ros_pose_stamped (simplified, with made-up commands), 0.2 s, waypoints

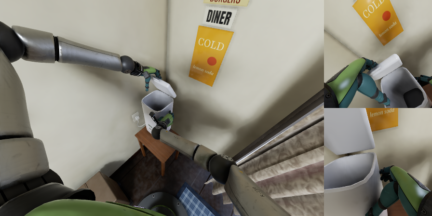R 614 176 809, 59 48 -64, 72 -68 16, 96, tips 15 -20 119, 21 106 124, 3 88 125, -12 90 122, -28 93 108. L 651 252 1049, 21 -8 -97, -90 37 -22, 96, tips 15 12 123, 21 -106 124, 4 -106 125, -13 -107 122, -28 -104 102. Camera 125 25 1451, 64 21 -74, 31 -95 0
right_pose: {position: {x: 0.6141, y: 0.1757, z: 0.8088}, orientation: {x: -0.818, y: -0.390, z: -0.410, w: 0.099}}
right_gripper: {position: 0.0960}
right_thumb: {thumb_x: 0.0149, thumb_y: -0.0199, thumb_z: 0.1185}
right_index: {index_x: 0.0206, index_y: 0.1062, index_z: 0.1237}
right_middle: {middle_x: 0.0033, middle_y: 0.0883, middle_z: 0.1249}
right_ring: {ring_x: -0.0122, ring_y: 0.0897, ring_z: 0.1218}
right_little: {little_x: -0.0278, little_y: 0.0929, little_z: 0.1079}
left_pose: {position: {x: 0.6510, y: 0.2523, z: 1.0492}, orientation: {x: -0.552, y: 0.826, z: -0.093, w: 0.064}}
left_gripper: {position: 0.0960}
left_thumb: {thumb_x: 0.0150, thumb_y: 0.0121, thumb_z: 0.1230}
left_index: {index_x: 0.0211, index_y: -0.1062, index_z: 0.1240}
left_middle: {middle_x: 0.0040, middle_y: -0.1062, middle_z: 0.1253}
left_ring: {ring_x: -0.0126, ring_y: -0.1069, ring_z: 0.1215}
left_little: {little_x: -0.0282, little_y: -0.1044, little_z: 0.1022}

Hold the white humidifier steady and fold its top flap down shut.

right_pose: {position: {x: 0.6146, y: 0.1768, z: 0.8091}, orientation: {x: -0.818, y: -0.391, z: -0.410, w: 0.101}}
right_gripper: {position: 0.0865}
right_thumb: {thumb_x: 0.0150, thumb_y: -0.0171, thumb_z: 0.1194}
right_index: {index_x: 0.0211, index_y: 0.1035, index_z: 0.1245}
right_middle: {middle_x: 0.0045, middle_y: 0.0868, middle_z: 0.1255}
right_ring: {ring_x: -0.0121, ring_y: 0.0917, ring_z: 0.1214}
right_little: {little_x: -0.0277, little_y: 0.0933, little_z: 0.1079}
left_pose: {position: {x: 0.6193, y: 0.2656, z: 1.0280}, orientation: {x: -0.550, y: 0.832, z: -0.065, w: 0.044}}
left_thumb: {thumb_x: 0.0150, thumb_y: 0.0119, thumb_z: 0.1231}
left_index: {index_x: 0.0212, index_y: -0.1058, index_z: 0.1244}
